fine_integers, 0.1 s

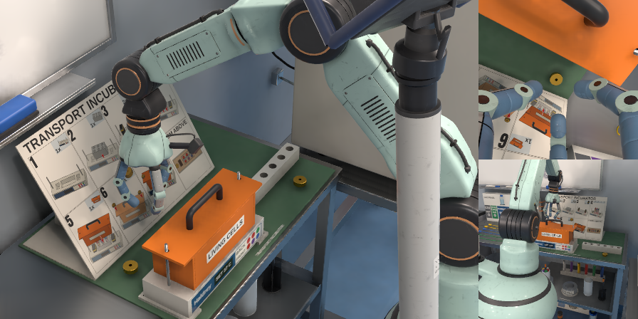R 478 200 957, -10 10 -99, -16 98 11, 38, tips 0 -27 147, 23 13 147, -24 14 147. Base. Camera -389 910 1884, 54 -59 -60, -74 -67 0
47768,20004,95683,2509,-30368,-1594,3806,0,-2697,14673,2349,1325,14668,-2351,1357,14668,0,0,0

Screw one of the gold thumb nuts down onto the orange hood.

49711,21927,92671,8276,-29691,-1081,3845,0,-2682,14702,2381,1334,14678,-2377,1382,14679,-6,4,1
